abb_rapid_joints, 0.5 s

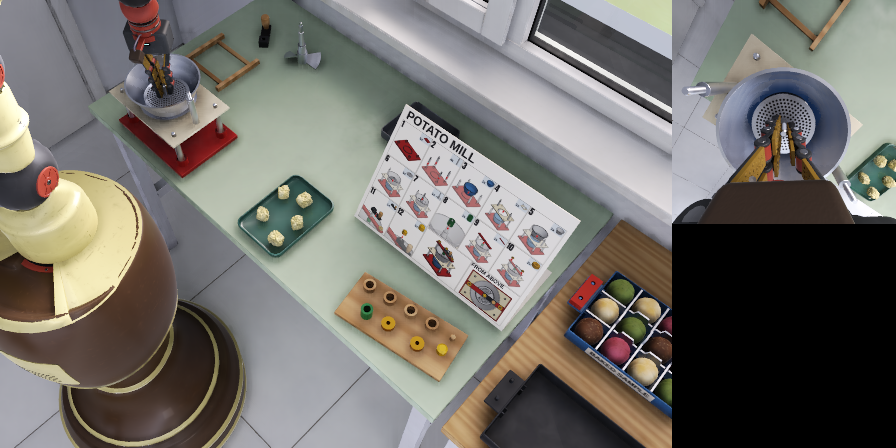R joints 0 5 29 112 0 33 -14, 474 5 163, 0 0 -100, 25 -97 0, 9. Torso joints 182. Base. Camera -400 -725 1254, 50 17 -85, 33 -94 0
MoveAbsJ [-0.4,5.1,29.5,112.4,0.2,33.1,-14.5], vmax, fine, tool0;
g_MoveTo 9.0;
Set_torso [182.3];
Set_base [0.0,0.0,0.0];

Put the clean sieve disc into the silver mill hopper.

MoveAbsJ [-0.4,6.2,30.2,112.0,0.2,31.7,-14.6], vmax, fine, tool0;
g_MoveTo 0.0;
Set_base [0.2,0.2,0.0];
